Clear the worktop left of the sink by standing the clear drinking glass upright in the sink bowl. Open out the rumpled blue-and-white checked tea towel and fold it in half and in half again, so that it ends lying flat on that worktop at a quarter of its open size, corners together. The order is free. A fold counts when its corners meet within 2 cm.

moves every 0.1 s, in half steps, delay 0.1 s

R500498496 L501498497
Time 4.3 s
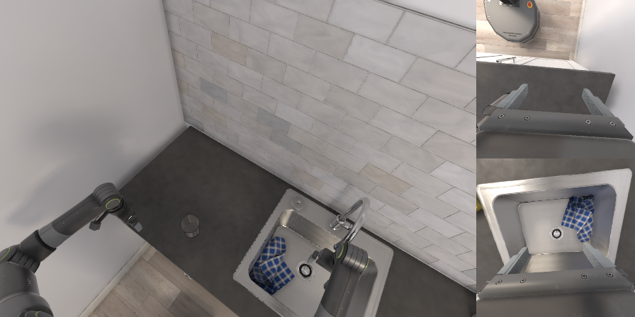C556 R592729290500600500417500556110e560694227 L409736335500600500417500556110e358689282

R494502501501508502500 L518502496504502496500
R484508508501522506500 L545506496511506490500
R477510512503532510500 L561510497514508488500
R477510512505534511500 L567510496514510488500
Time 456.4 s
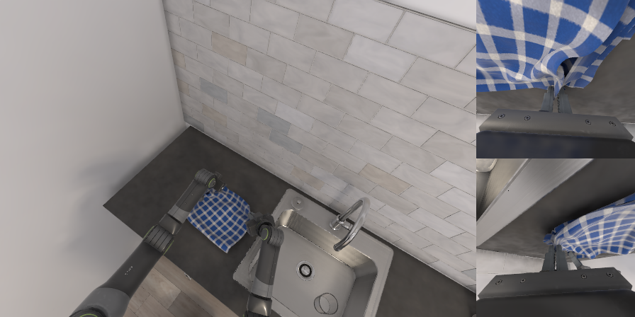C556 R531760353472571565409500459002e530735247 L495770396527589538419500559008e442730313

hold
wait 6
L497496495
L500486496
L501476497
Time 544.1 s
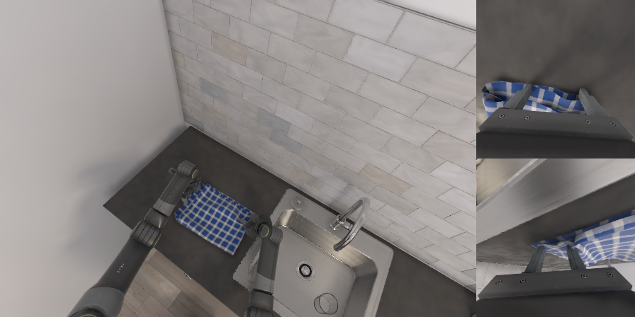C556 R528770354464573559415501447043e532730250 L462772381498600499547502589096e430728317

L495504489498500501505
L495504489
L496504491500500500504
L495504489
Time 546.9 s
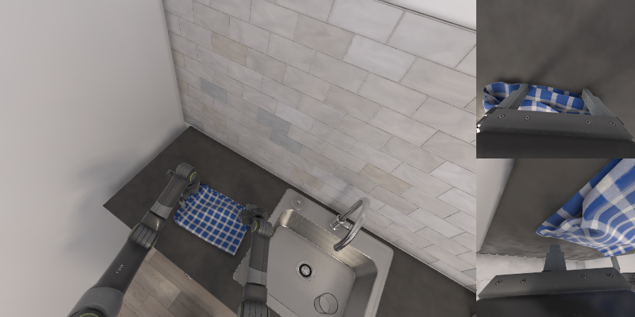C556 R529767366483568571403500476000e527724254 L460772379499600499547501588109e427731315

R504518494
R505506488
R510500484
R512498483
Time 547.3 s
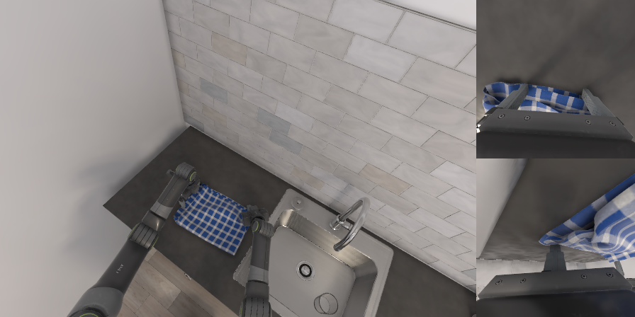C556 R531771367483568572403500476000e528720255 L460772379499600499547501588109e427731315

R514498482
R513498485
R511498486
hold
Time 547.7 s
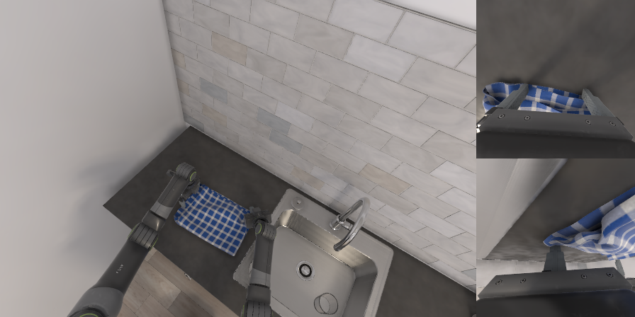C556 R534771364483568571403500476000e530725253 L460772379499600499547501588109e428731315

R503498492
hold
hold
R504488496
R509476496
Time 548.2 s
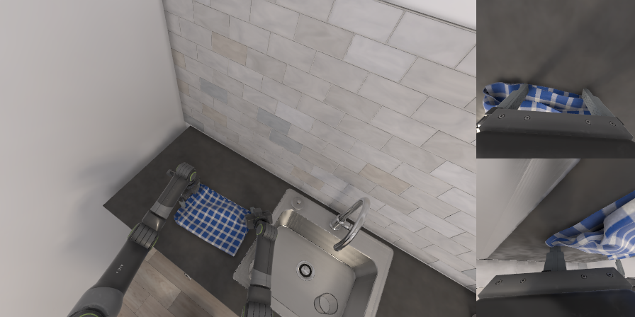C556 R534771364483568571403500476000e530725252 L460772379499600499547501588109e428731315

R506462490
R505452482
R508450467
R513452454
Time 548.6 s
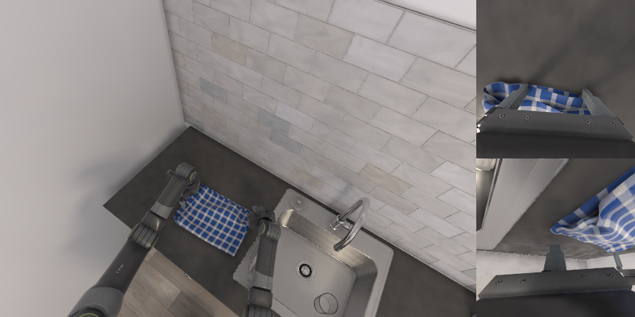C556 R536762362483568571403500476000e531728251 L460772379499600499547501588109e427731315

R516458443
R518464442
R513478463
R503492487
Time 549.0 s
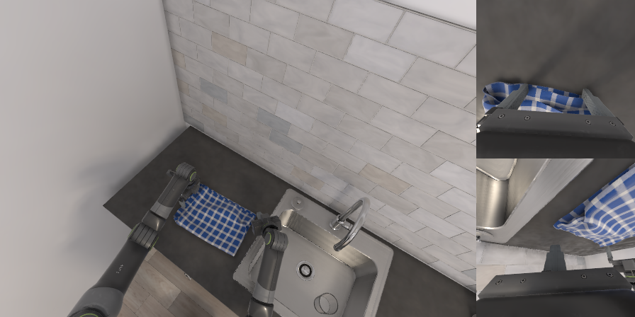C556 R540754351483568572403501476000e530738244 L460772379499600499547501588109e427731315

hold
R499498498
hold
L498490496
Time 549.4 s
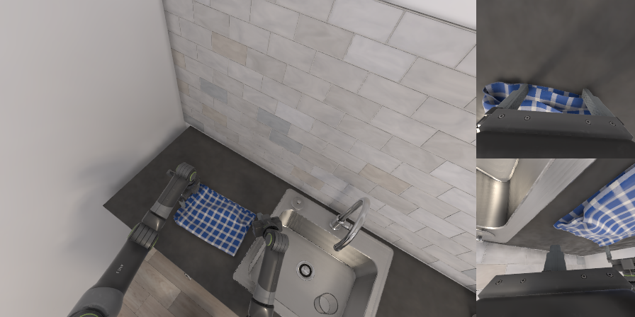C556 R540753350483568571403500476000e531738243 L460772379499600499547501588109e427731315

L496476497498500501490
L498462501500500500490
L502454504500500500460
L510454506501498497460
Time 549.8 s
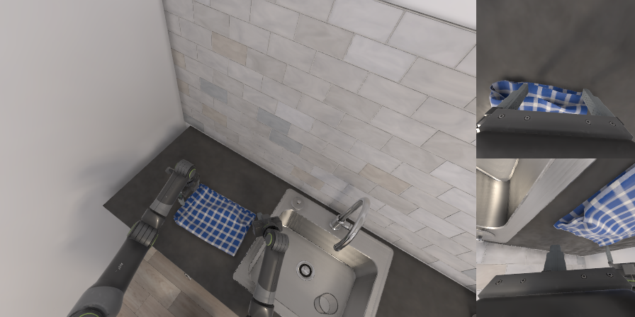C556 R540754351483568571403500476000e531738243 L460766380499600498547502588104e427729316

R500498496 L518458509498496492460
L521472510496492482460
L520486508494488474460
L519496506492486470460
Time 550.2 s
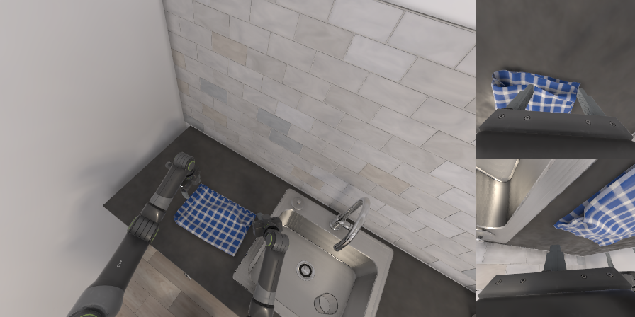C556 R540754350483568571403500476000e531739243 L464759383509600496543500590081e428723320

L521498505492486470460
L525500506494488470500
L527500505493488468468
L525500506493486468500
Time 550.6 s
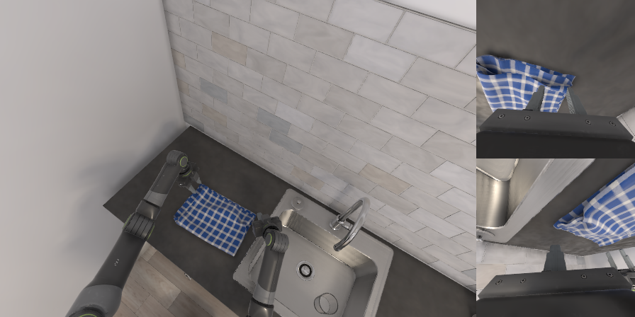C556 R540753351483568571403500476000e531739243 L469760385532594493533496594037e425720321

L523500506494486470491
L523500506492486470500
L523500506492486470493
L525500506494488470500
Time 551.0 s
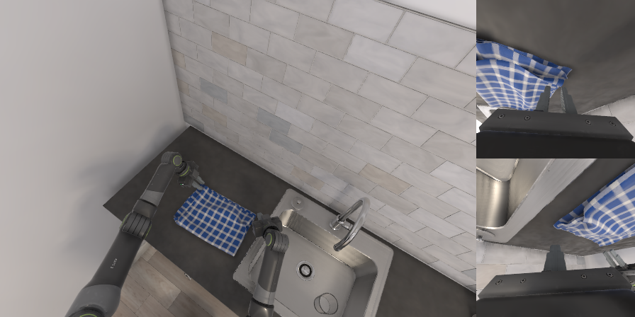C556 R540753351483568571403500476000e531739243 L474760387554584492522496598015e422720321

L524500504494488470495
L524500504491486469500
L525500506491486469493
L527498505494486470500
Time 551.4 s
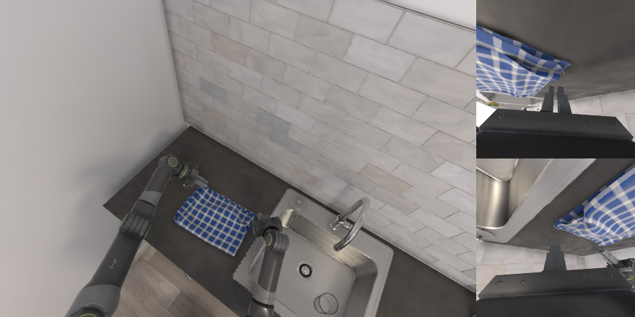C556 R540753350483568571403500476000e531739243 L480761390573568493511498599000e422720321

L523498502495488471500
L513498498497492484500
hold
hold
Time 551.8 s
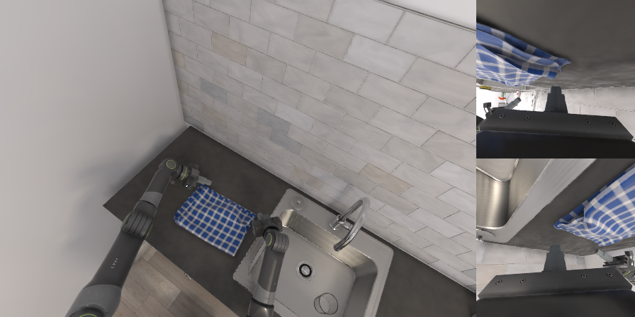C556 R540754351483568571403500476000e531739243 L484762392584555497503501600000e423719322

hold
hold
L496496491497490508510
L493494490497480517500
L489494487497476521500
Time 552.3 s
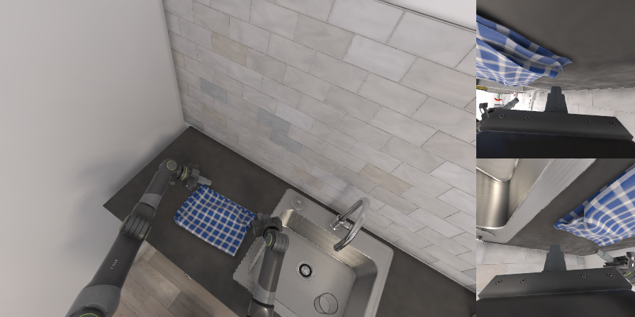C556 R540754351483568571403500476000e531739243 L483762392581559501498502600000e421722320

L490492489495476522510
L494494492495474522500
L494496492495474522505
L494498492495476522500
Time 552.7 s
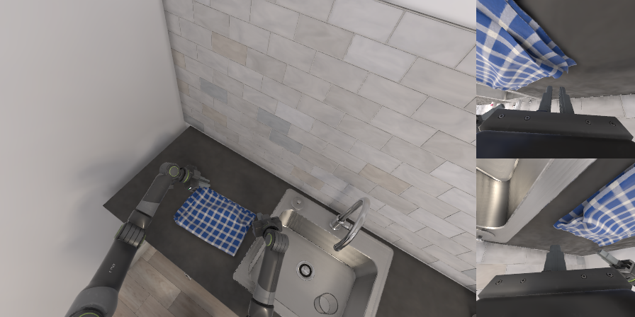C556 R540753350483568571403500476000e531739243 L481761390568572513478503598018e416731316

L492498493495476522504
L491498491494474523500
L493498490494474523503
L494498492493474521500
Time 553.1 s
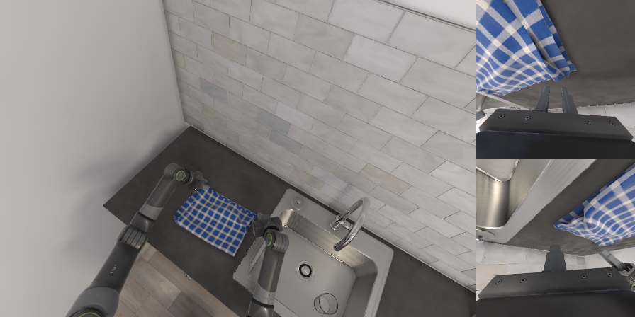C556 R540753351483568571403500476000e531739243 L479761389551583522459502591025e417733314

L494500492487474520500
L492502493484476517500
L494504492484476517505
L494504492486474518500
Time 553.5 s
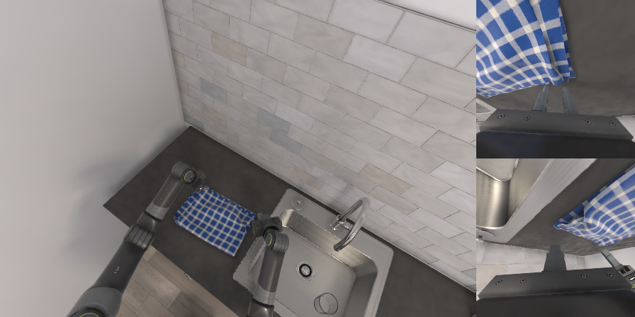C556 R540753351483568571403500476000e531738243 L478761388534592521442503581030e423732315

L494502492486474518503
L493504490485474519500
L493504490485474519500
L494504492486476518500
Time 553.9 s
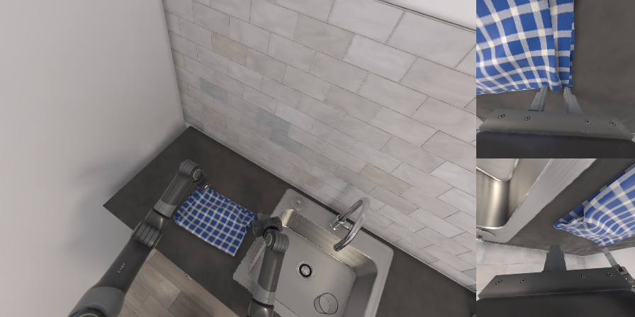C556 R540753350483568571403500476000e531739243 L476763387517597515426503567033e431728316

L494504492486476516500
L495502494490484512500
L497498495498494505503
hold
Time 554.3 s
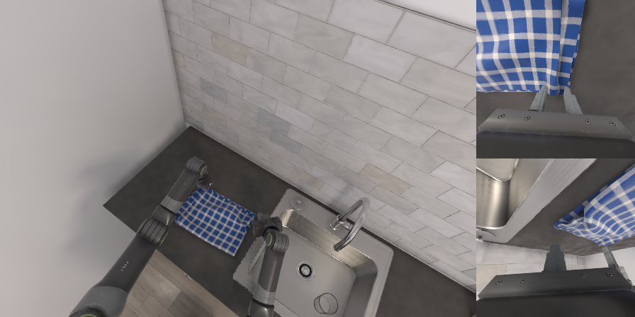C556 R540754351483568571403500476000e531739243 L475764387505600508417500556033e438723318

L500498496500500500500
hold
hold
hold
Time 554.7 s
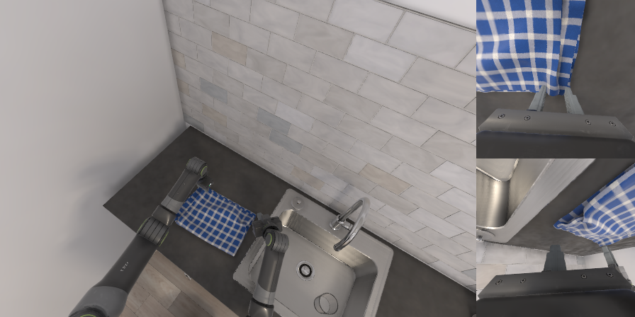C556 R540754351483568571403500476000e530739243 L475764386505600508417500556036e438723318

L502506495
L502518495
L503524496
L503522496
L502510495
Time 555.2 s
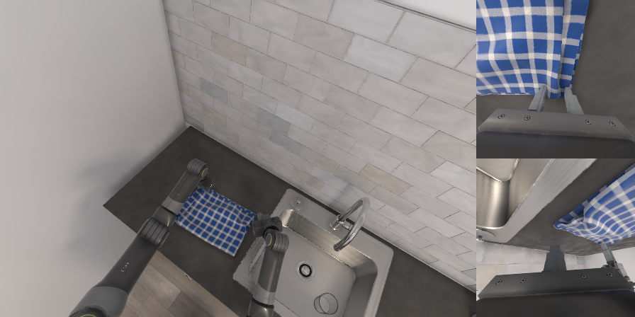C556 R540753350483568571403500476000e531739243 L476768386505600508417500556036e438724317

hold
hold
L500498496500500500464
hold
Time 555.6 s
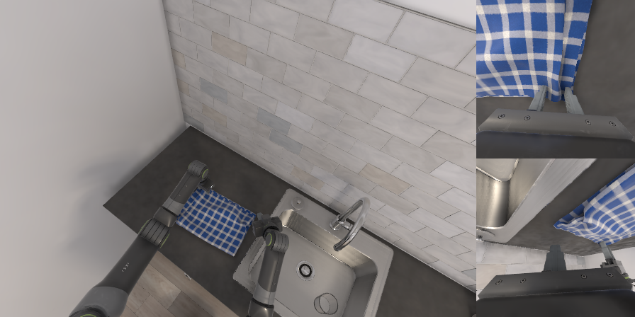C556 R540753350483568571403500476000e531739243 L476770386505600508417500556036e439724317

hold
hold
hold
hold
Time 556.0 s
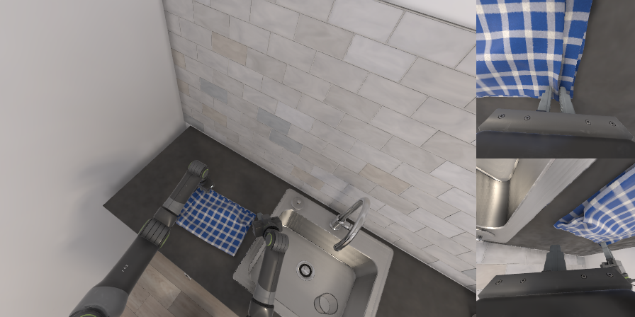C556 R540754351483568571403500476000e531739243 L476770387505600508417500556008e439724317

hold
hold
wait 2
L501484493
L503470492
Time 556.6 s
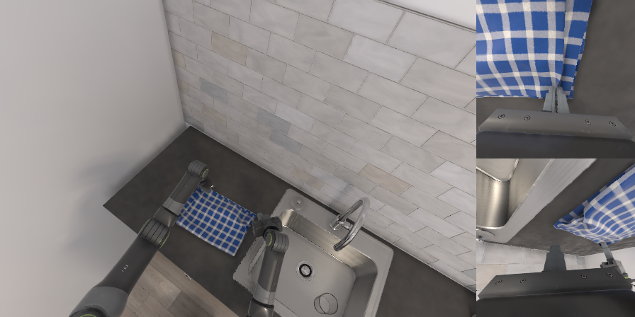C556 R540754351483568571403500476000e531739243 L476770386505600508417500556003e439724317

L503466492
L501468493
L499480494
hold
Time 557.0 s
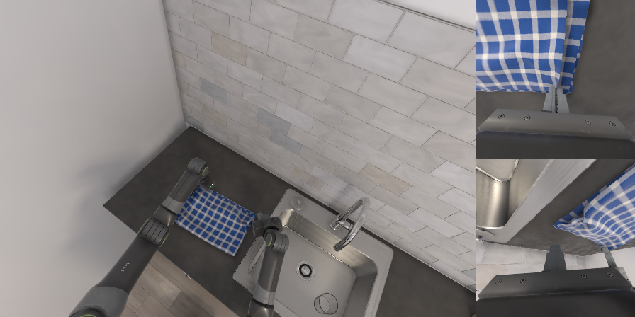C556 R540753350483568571403500476000e531739243 L477763386505599508417500556003e439723317

hold
hold
L508482480500514496500
L517468467496530491500
L520468463493534490500
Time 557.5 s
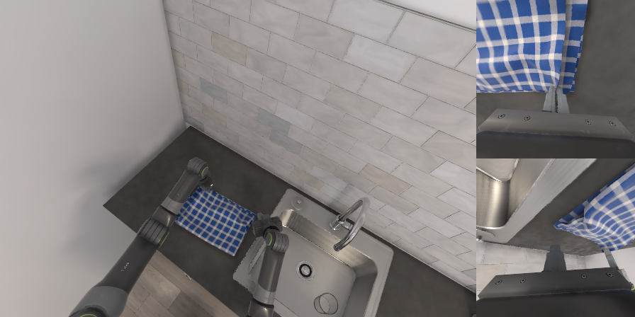C556 R540754351483568571403500476000e531739243 L478761383508599507421502562003e438724317

L520476463493534490500
L520484463491534491500
L520488463488536495500
L521490461488536495500
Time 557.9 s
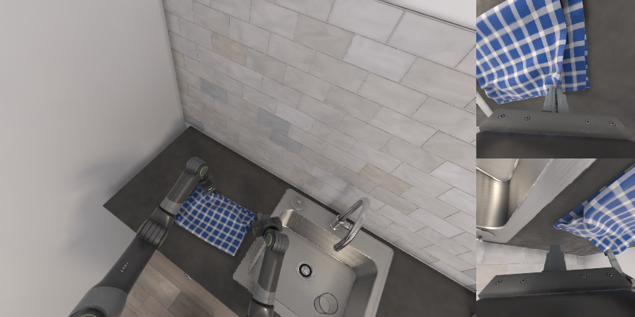C556 R540754350483568571403500476000e531739243 L482757376516599498441511580003e437724317

L520492463488532495500
L511494477494518496500
L502496490497506499500
hold
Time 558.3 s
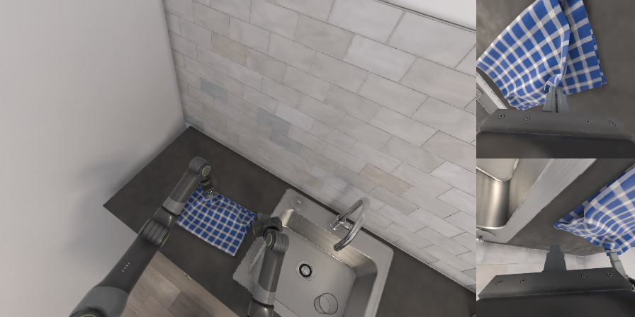C556 R540753350483568571403500476000e531739243 L486756371517598488457518589003e439723317

hold
hold
hold
L495500507510490506500
L486502518517482512500
